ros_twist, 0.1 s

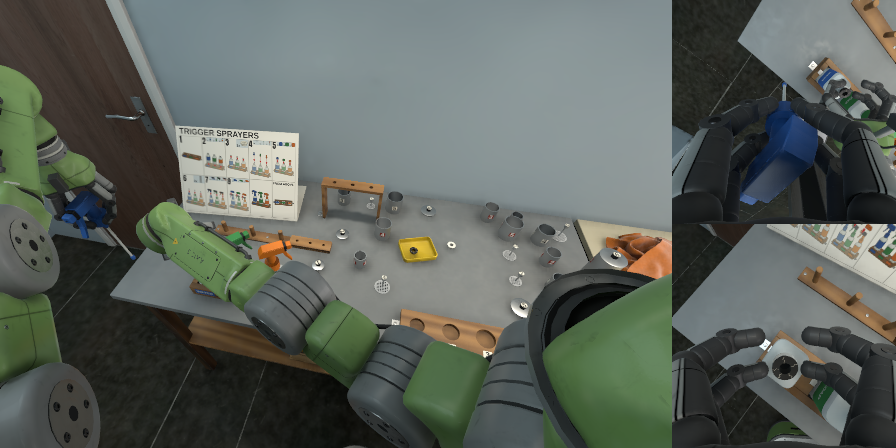R 714 131 178, 57 4 -82, 7 -100 1, 30, tips 18 -23 131, 18 23 131, -18 23 131, -18 -23 131. L 705 269 344, 0 0 -100, 9 -100 0, 11, tips 18 13 145, 18 -13 146, -18 -13 146, -18 14 146. Base. Head -22 48. Camera 110 -27 811, 62 -25 -74, -37 -93 0

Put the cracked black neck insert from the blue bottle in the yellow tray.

right_twist: {linear: {x: -0.009, y: 0.010, z: -0.009}, angular: {x: 0.00, y: 0.00, z: 0.00}}
right_gripper: {position: 0.030}
right_thumb: {thumb_x: 0.000, thumb_y: 0.000, thumb_z: 0.000}
right_index: {index_x: 0.000, index_y: 0.000, index_z: 0.000}
right_middle: {middle_x: 0.000, middle_y: 0.000, middle_z: 0.000}
right_ring: {ring_x: 0.000, ring_y: 0.000, ring_z: 0.000}
left_twist: {linear: {x: 0.000, y: 0.000, z: 0.000}, angular: {x: 0.00, y: 0.00, z: 0.00}}
left_gripper: {position: 0.000}
left_thumb: {thumb_x: 0.000, thumb_y: 0.000, thumb_z: 0.000}
left_index: {index_x: 0.000, index_y: 0.000, index_z: 0.000}
left_middle: {middle_x: 0.000, middle_y: 0.000, middle_z: 0.000}
left_ring: {ring_x: 0.000, ring_y: 0.000, ring_z: 0.000}
cmd_vel: {linear: {x: 0.000, y: 0.000}, angular: {z: 0.00}}
head: {pan: 0.00, tilt: 0.00}
